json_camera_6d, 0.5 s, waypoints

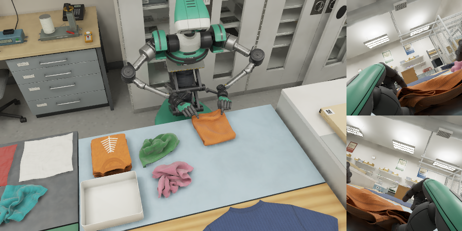R 139 15 1709, 59 80 -12, 12 -23 -96, 31, tips 15 14 125, 16 77 126, 6 44 73, -10 40 65, -21 39 59. L 292 -9 1737, -15 95 -26, -13 24 96, 20, tips 16 -21 123, 16 -68 124, 6 -43 72, -10 -40 65, -21 -39 58. Base. Camera 2077, -1 -70 -71
{"right": {"position": [0.139, 0.015, 1.709], "rotation": [0.801, -0.549, 0.237, 0.125, -0.233, -0.964], "gripper": 0.031, "thumb": [0.015, 0.014, 0.125], "index": [0.016, 0.077, 0.126], "middle": [0.006, 0.044, 0.073], "ring": [-0.010, 0.040, 0.065], "little": [-0.021, 0.039, 0.059]}, "left": {"position": [0.292, -0.009, 1.737], "rotation": [-0.979, -0.181, -0.090, -0.132, 0.237, 0.963], "gripper": 0.020, "thumb": [0.016, -0.021, 0.123], "index": [0.016, -0.068, 0.124], "middle": [0.006, -0.043, 0.072], "ring": [-0.010, -0.040, 0.065], "little": [-0.021, -0.039, 0.058]}, "base": [0.000, 0.000, 0.000]}

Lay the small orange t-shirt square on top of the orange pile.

{"right": {"position": [0.139, 0.021, 1.717], "rotation": [0.824, -0.541, 0.169, 0.167, -0.052, -0.985], "gripper": 0.022, "thumb": [0.015, 0.020, 0.124], "index": [0.015, 0.072, 0.125], "middle": [0.006, 0.044, 0.074], "ring": [-0.010, 0.040, 0.066], "little": [-0.021, 0.039, 0.059]}, "left": {"position": [0.292, -0.002, 1.745], "rotation": [-0.972, -0.167, -0.162, -0.174, 0.055, 0.983], "gripper": 0.012, "thumb": [0.016, -0.026, 0.124], "index": [0.016, -0.066, 0.124], "middle": [0.006, -0.043, 0.073], "ring": [-0.010, -0.040, 0.065], "little": [-0.021, -0.039, 0.059]}, "base": [0.000, 0.000, 0.000]}
